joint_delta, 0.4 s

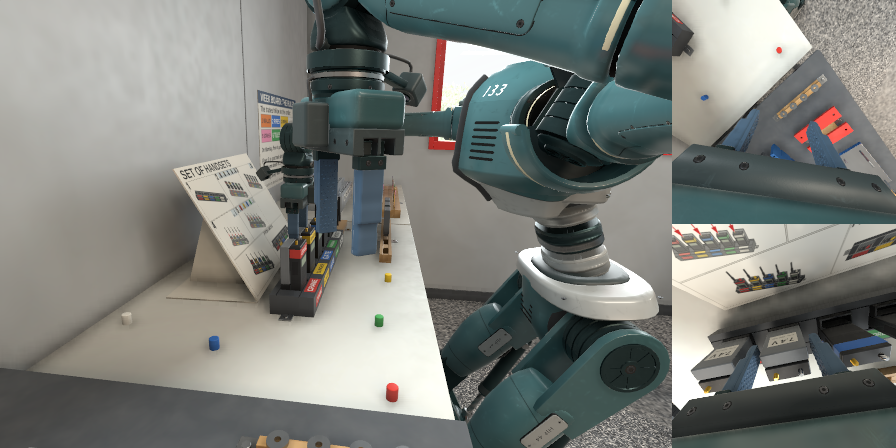R joints 89 16 -95 86 -91 84 71, 475 -23 113, 1 0 -100, -1 -100 0, 67. L joints 116 88 -96 120 101 -107 68, 327 395 252, 0 0 -100, -56 83 0, 67. Torso joints 344. Base. Camera 288 727 346, 13 -96 -26, -99 -14 2

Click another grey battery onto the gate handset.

R526507518512523527502500 B500500500
